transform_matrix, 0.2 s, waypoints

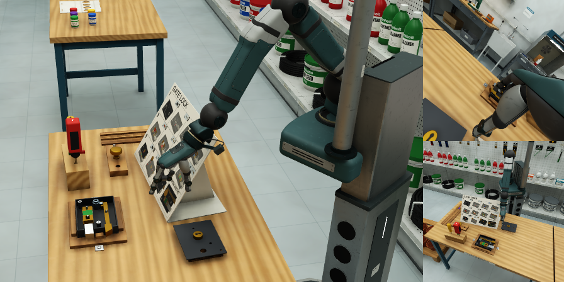R 252 526 161, -3 13 -99, 47 88 10, 61, tips 15 -5 124, 15 99 126, 6 43 74. Base. Camera -753 1470 1080, 59 -65 -48, -73 -69 3
matrix: -0.884 0.467 -0.032 0.252 0.460 0.879 0.128 0.526 0.088 0.098 -0.991 0.161; gripper: 0.061; thumb: 0.015 -0.005 0.124; index: 0.015 0.099 0.126; middle: 0.006 0.043 0.074
base: 0.000 0.000 0.000

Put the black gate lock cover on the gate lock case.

matrix: -0.892 0.451 -0.030 0.237 0.444 0.885 0.138 0.508 0.089 0.110 -0.990 0.171; gripper: 0.062; thumb: 0.015 -0.006 0.125; middle: 0.006 0.043 0.073
